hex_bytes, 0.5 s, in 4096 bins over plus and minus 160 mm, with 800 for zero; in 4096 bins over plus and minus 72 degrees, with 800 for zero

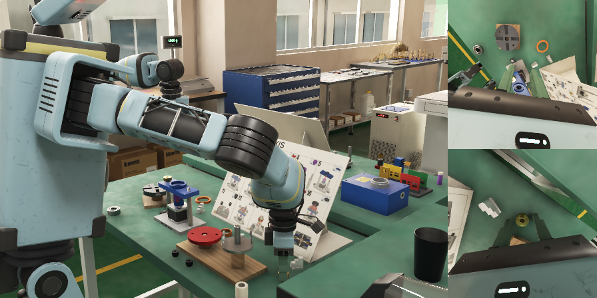R 137 623 1030, 1 100 1, -9 1 -100, 43. L -176 382 1507, 0 100 1, 100 0 4, 33. Base. Camera 643, 0 28 96, 100 2 0

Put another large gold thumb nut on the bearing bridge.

8017FB831800800800F91800800800800800800B45800800800
